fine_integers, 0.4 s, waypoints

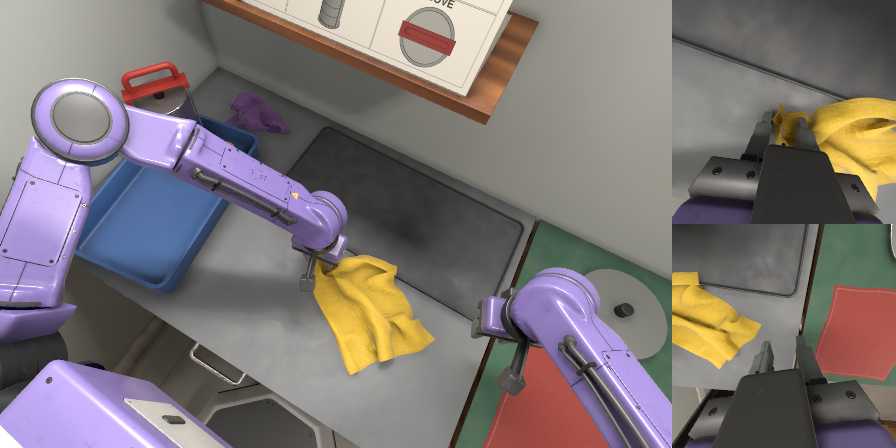R 487 -243 142, 7 1 -100, 35 -94 1, 34. L 476 89 27, 8 2 -100, 18 -98 -1, 34. Base. Camera 219 -79 798, 40 22 -89, 55 -84 4
48683,-24264,14159,30873,5625,1059,3430,47590,8913,2697,-31100,-2781,-1230,3447,0,0,0

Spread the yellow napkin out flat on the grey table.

48197,-23105,12947,29675,10241,916,3430,47498,8948,3110,-31109,-2800,-1240,3447,0,-1,1
